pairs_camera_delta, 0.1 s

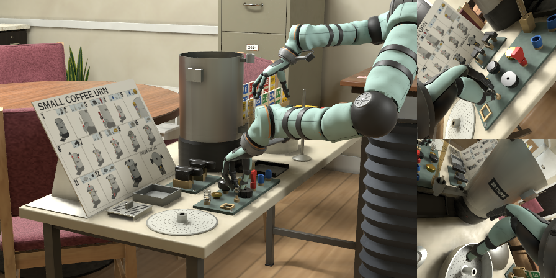R 196 -135 2022, 0 97 24, -98 5 -20, 81, tips 13 -10 103, 18 89 104, 3 90 105. L 72 115 1616, 0 97 24, 79 14 -59, 8, tips 13 -29 105, 20 -48 105, 5 -50 105. Base. Camera 548, 0 -97 -24

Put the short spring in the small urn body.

R: position x=+0 y=+0 z=+0 thumb thumb_x=+0 thumb_y=+0 thumb_z=+0 index index_x=+0 index_y=+0 index_z=+0 | L: position x=+17 y=-33 z=+17 rotation rx=+0.0 ry=+0.1 rz=+0.0 grip=-8 thumb thumb_x=+0 thumb_y=-6 thumb_z=-2 index index_x=+0 index_y=+2 index_z=-1 middle middle_x=+0 middle_y=+3 middle_z=-1 | base forward=+0 left=+0 turn_left=+0.0
